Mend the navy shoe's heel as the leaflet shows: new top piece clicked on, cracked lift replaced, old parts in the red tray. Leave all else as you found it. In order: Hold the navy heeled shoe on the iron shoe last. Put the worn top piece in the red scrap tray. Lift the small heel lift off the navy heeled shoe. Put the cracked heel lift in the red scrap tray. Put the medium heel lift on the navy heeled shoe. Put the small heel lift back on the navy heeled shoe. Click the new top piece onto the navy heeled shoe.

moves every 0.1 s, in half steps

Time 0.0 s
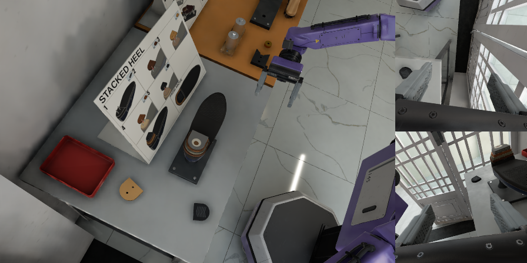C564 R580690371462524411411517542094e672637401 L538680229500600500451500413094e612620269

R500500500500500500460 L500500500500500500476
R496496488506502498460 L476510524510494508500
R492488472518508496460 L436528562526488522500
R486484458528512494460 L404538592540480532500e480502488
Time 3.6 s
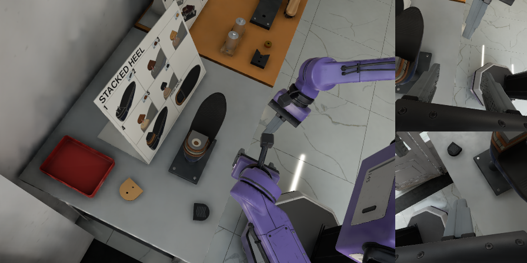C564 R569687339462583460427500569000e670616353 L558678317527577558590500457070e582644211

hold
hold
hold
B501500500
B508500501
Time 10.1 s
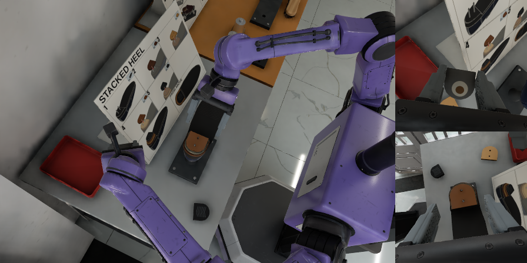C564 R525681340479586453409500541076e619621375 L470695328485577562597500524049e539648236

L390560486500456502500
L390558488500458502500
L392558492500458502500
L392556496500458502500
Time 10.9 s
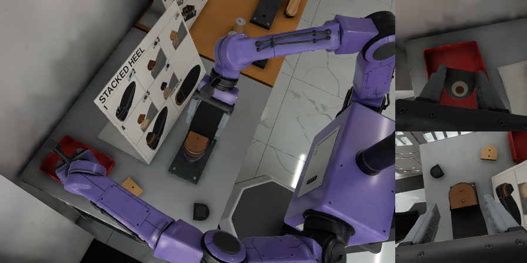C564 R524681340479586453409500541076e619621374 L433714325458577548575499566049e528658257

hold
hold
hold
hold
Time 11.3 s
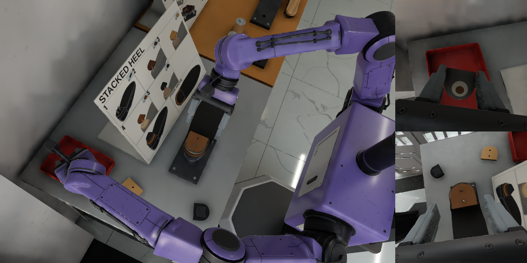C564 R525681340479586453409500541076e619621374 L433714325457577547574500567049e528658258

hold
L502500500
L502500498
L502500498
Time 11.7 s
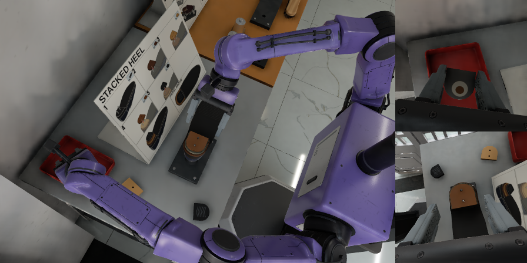C564 R525681340479586453409500541076e619621374 L433714325457577547574500567049e528658258

hold
hold
R496518492500498500500 L492522506500502500500
R491536482500496500500 L484544513500506500500
R487546476500496500500e476514501 L481558517
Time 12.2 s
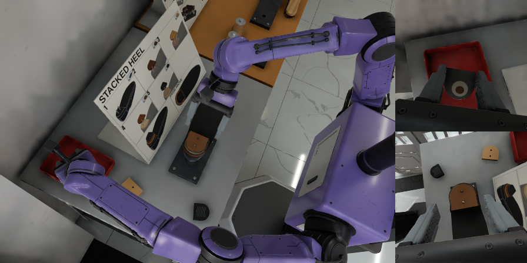C564 R524684338479586453408500540076e617621374 L432718326458577548575500566049e527661259

R487544478500496500500e476514509 L484554513500504502500
R493534482e482512509 L490544512
R496528486 L494534508
R498520488 L496526506
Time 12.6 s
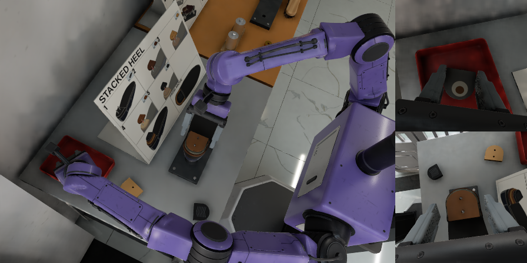C564 R522691335480586452408500538076e613624375 L429727329458577549576501565049e525668263

R496518492 L496520504
R498510496 L498512504
hold
hold
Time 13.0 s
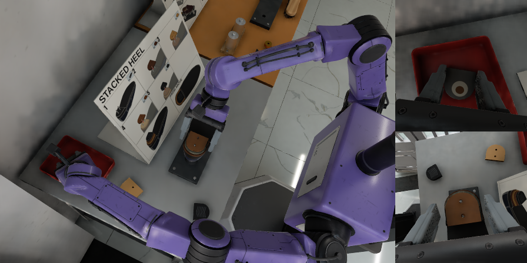C564 R522694333480586452408500538076e612624374 L429730329458577549576501565049e524670264

hold
R500500500500500500460 L500500500500500500514
R500500500500500500460
R500500500500500500460 L500500500
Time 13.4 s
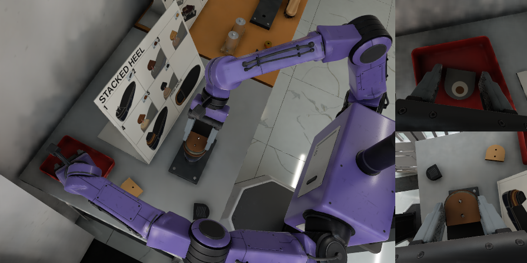C564 R522694333480586452408500538056e612624374 L429729329458577549576501565063e524670264

R500500500500500500490
R500500500500500500490
R500500500500500500490
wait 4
R500486500 L500486500
R500470502 L502468500500502500519
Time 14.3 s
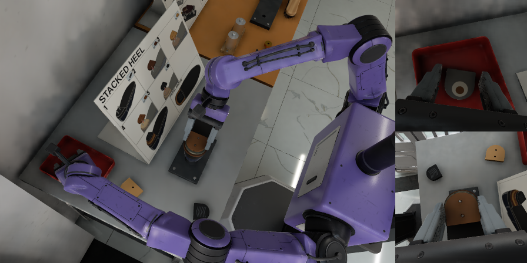C564 R521692333480586452408500538055e612624374 L428728329458577549576501565063e524670264

R498450510500508500500 L508448500500504500500
R493442524498516502500 L518434501500510498500e510462494
R484444549498528502500 L542424499498520498500e515450475
R475452577498536502500 L566420498496530498500e522442455
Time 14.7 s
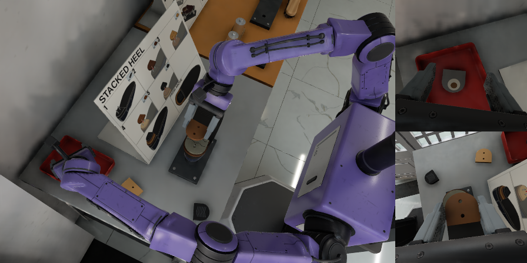C564 R519682340474585454413500549055e616622375 L434716329463577552582501558082e526663262

R469470597498542502500 L590422493496538498500e528438435
R466482605498542502500 L606426488494542496500e532442429
R466494605498542502500 L619434486494544496500e537450427
R471498595498538502500 L624440488494544496500e538458431
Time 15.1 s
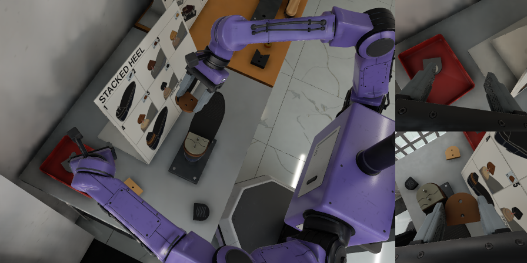C564 R514679357463584460427500569055e618622378 L450704327476579556593501538082e532652249

R482500563500524502500 L626448488494544496500e540464435
R491500528 L628452490494544496500
L630456493494544498500
L632460495492544498500
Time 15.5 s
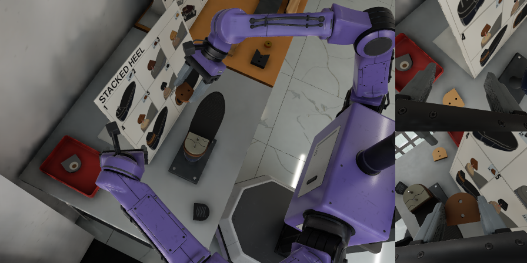C564 R511679365458584465435500576055e617622379 L477693325495582558600501508082e540646237

L634462499492544498500
L634464503492544498500
L634468507494542498500e529482475
L632470511494542498500
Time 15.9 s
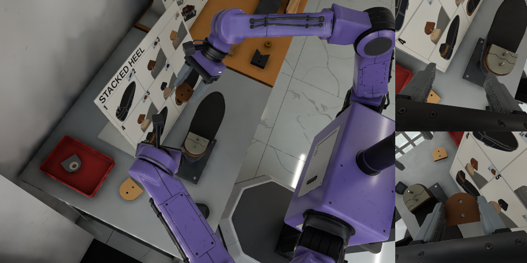C564 R511679365458584464435500576055e617622378 L499687326508584554599501484082e546643230

L624474514494540500500
L606480516494534500500e504500494
L568488510496522500500e496508496
hold
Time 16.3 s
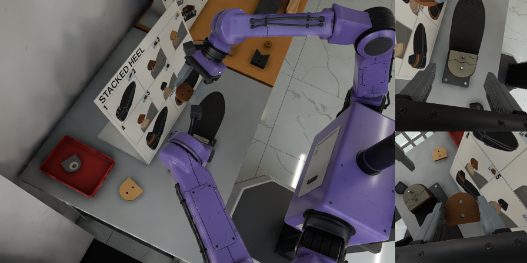C564 R512679365458584465435500576055e617622378 L519683328519586548593501462082e548642228

R500500500
hold
L502500500
L504500504
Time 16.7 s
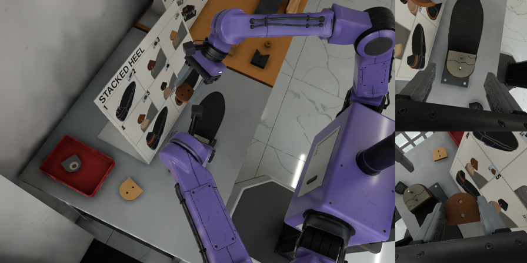C564 R512679365458584465435500576055e617622378 L519683328520586548592500462082e548643228

L511500524
L519504543
L517526543
L511548526
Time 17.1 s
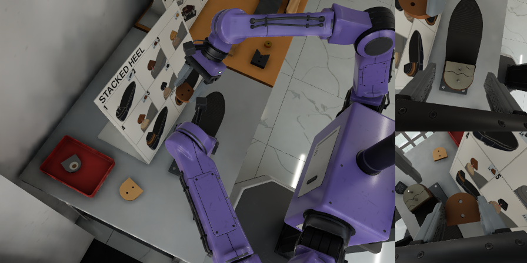C564 R512679365458584465435500576055e617622378 L522686335520586548592500462082e546641232

L508558514
L506548512
L506536514
L506522514
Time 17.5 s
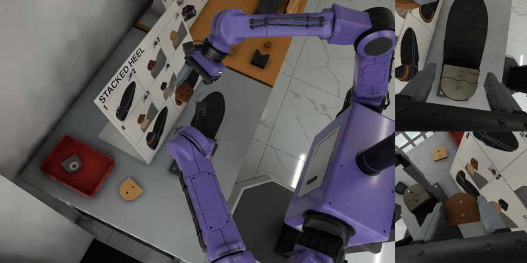C564 R511679365458584465435500576055e618622378 L523695337520586548592500462082e544643233

L506512508
L502504502
L500500500
hold
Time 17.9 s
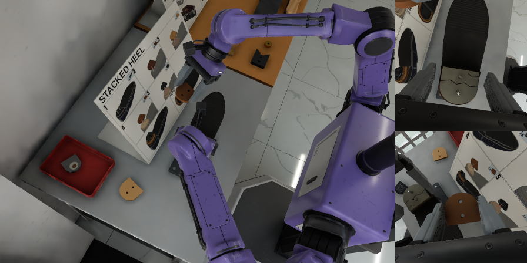C564 R512679365458584465435500576055e617622379 L523696338520586548592500462082e543643234

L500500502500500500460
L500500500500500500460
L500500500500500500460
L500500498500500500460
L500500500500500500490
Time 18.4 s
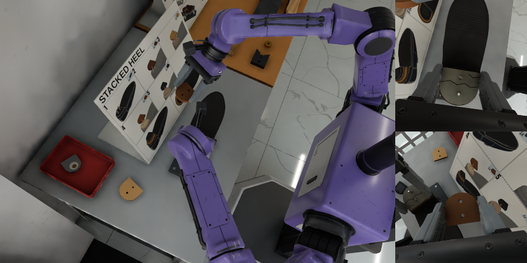C564 R512679365458584465435500576055e617622379 L523696338520586548592500462061e543643234

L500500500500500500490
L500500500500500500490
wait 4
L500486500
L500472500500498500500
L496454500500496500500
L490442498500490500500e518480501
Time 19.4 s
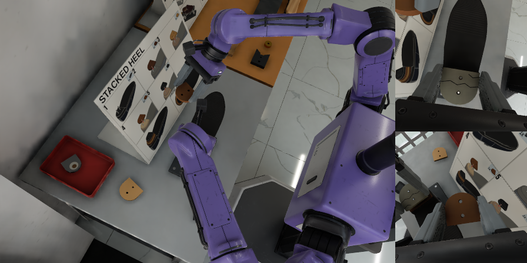C564 R512679365458584465435500576055e617622379 L523692338519586548593500463062e544642234

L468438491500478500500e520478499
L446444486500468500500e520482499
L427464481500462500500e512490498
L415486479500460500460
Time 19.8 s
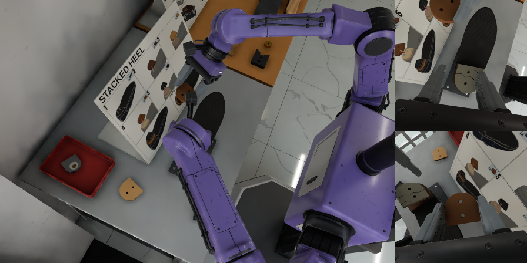C564 R512679365458584465435500576055e618622378 L515681336511585551598500480051e548639234

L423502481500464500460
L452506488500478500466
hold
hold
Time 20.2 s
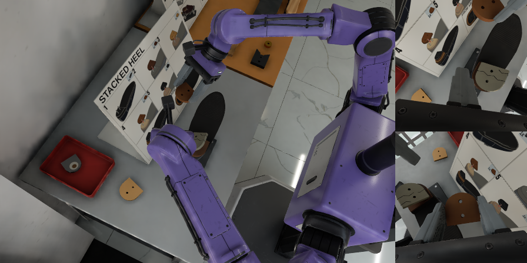C564 R511679365458584465435500576055e618622378 L504682333503585552600499496000e547639234

L502500500500498500540
L506500502494486500540
L510498502488472500540
L516498505486464500540
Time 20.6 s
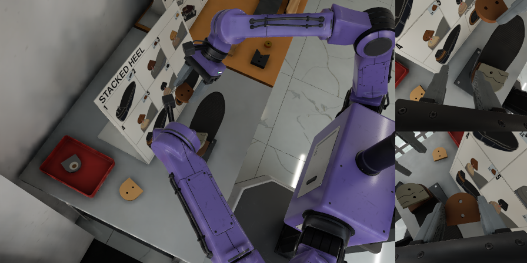C564 R511679364458584465435500576055e618622379 L505682333500586550600499502042e549637235

L518498503484462499538e523470519
L518498503484462497500e515476519
L516498503484462497500e509482520
L516498503486462496500e505486522
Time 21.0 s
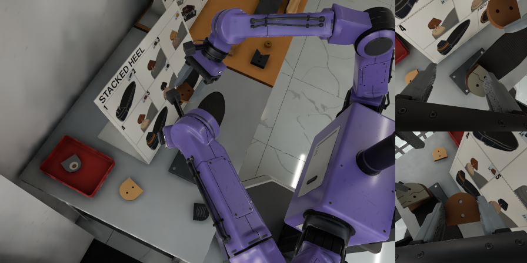C564 R512679365458584465435500576055e618622379 L508681334490591540596499526080e552632238

L516500503486462496500e503488524
L516498503486462494500e501490528
L516500501486462494500e505486532
L516498501486462492500
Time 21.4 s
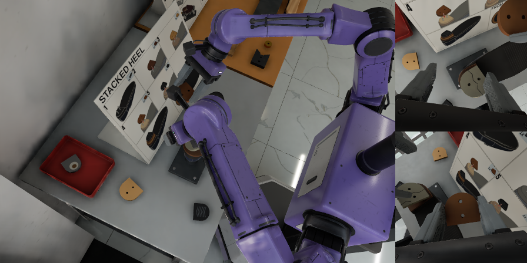C564 R512679365458584465435500576055e618622378 L511681334484595527585500552080e553630243

L516500501486462492500
L516498501488462490500
L516498501488462490500
L516498501488460488500
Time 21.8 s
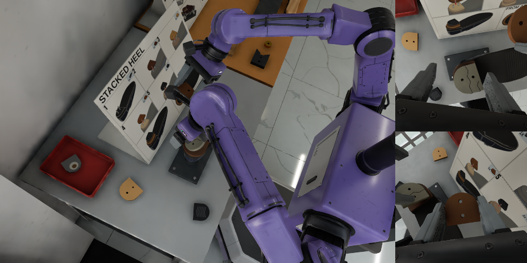C564 R512679365458584465435500576055e618622378 L514681334485598515569500572080e556626249

L516500501490462488500
L518500499490462488500
L518500499490462488500
L518498499492462486500
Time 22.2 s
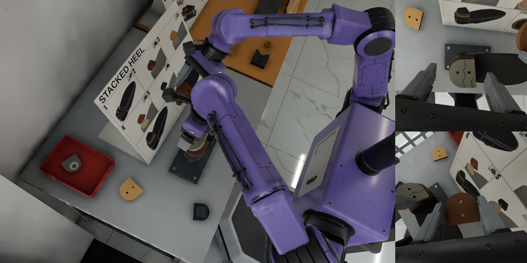C564 R512679365458584465435500576055e618622378 L517681334491599505549500587080e558624255

L516500499494464486500
L512500498496476490500
hold
hold
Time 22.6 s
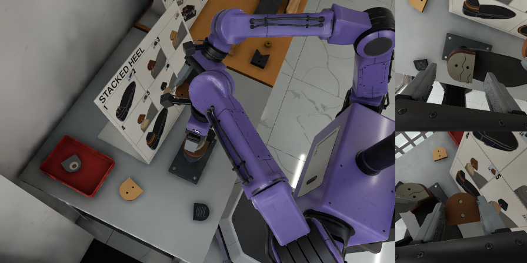C564 R512679365458584465435500576055e618622378 L520681334497600501533500594080e558624258

hold
L496522502
L494542502
L492552502
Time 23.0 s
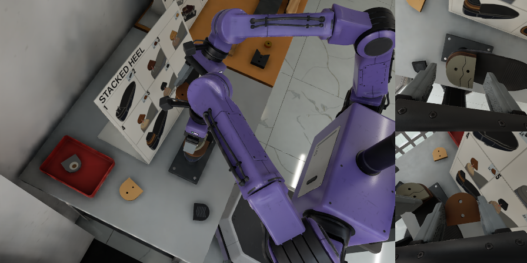C564 R512679365458584465435500576055e618622378 L519686334497600501533500594080e557624258

L494544502e490506504
L496534502
L498524502
hold
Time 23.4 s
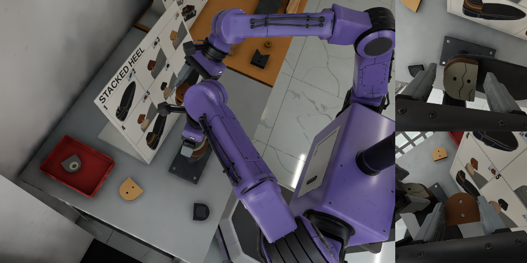C564 R512679365458584465435500576055e618622378 L518692335497600501533500594080e555626259

L500506500
hold
L500500500
L500498500
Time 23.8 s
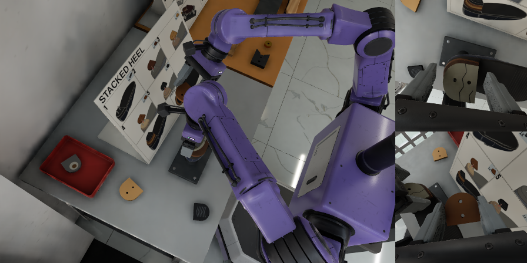C564 R512679365458584465435500576055e618622378 L518692335497600501533500594080e554626258

L500498500500500500460
L500498500500500500460
L500500500500500500460
L500500500500500500490
L500500500500500500490
L500500500500500500490
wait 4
L500486500
